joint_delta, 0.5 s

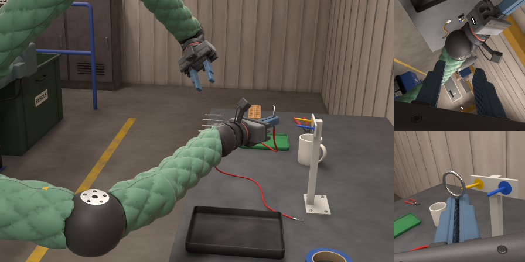R joints 82 -1 -88 75 -16 -25 -87, 905 442 275, 62 78 4, 78 -62 6, 4. L joints 136 -4 126 107 82 104 -12, 702 478 361, 36 -78 -52, 78 -5 62, 36. Torso joints 659. Camera 935 -964 755, -16 92 -35, 98 18 2

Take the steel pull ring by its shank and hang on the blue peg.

R491465490445533441506496 L500499500501500500500500
